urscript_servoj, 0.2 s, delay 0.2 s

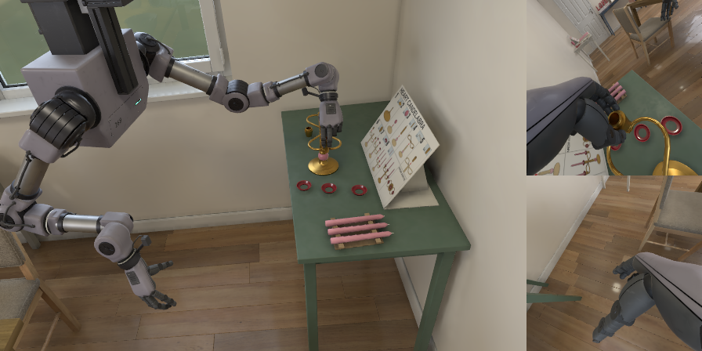R joints -46 12 132 0 -60 100, 243 -297 70, 36 55 -75, 26 -84 -48, 96, tips 15 -12 123, 26 105 124, 5 106 125, -16 106 122, -40 102 103. L joints 50 12 59 46 -103 -74, 630 280 214, 0 0 -100, -20 98 0, 34, tips 14 -21 124, 23 -71 125, 5 -70 125, -12 -43 56, -28 -40 51. Torso joints 520. Base. Camera 784 -922 1033, -25 74 -62, 97 24 -10
servoj([-0.8015, 0.2069, 2.3038, 0.0001, -1.0494, 1.7454]) # right
rq_move(0) # right
set_thumb([0.015, -0.012, 0.123]) # right
set_index([0.026, 0.105, 0.124]) # right
set_middle([0.005, 0.106, 0.125]) # right
set_ring([-0.016, 0.106, 0.122]) # right
set_little([-0.040, 0.102, 0.103]) # right
servoj([0.8757, 0.2109, 1.0273, 0.8022, -1.7928, -1.2901]) # left
rq_move(164) # left
set_thumb([0.014, -0.021, 0.124]) # left
set_index([0.023, -0.071, 0.125]) # left
set_middle([0.005, -0.070, 0.125]) # left
set_ring([-0.012, -0.043, 0.056]) # left
set_little([-0.028, -0.040, 0.051]) # left
set_torso([0.520])
set_base([0.000, 0.000, 0.0000])

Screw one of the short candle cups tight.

servoj([-0.8020, 0.2071, 2.3036, -0.0005, -1.0482, 1.7460]) # right
servoj([0.6039, 0.1646, 1.4840, 0.4940, -1.5385, -0.4943]) # left
rq_move(146) # left
set_thumb([0.015, -0.018, 0.124]) # left
set_index([0.023, -0.073, 0.125]) # left
set_middle([0.005, -0.074, 0.125]) # left
set_ring([-0.012, -0.041, 0.060]) # left
set_little([-0.028, -0.039, 0.055]) # left
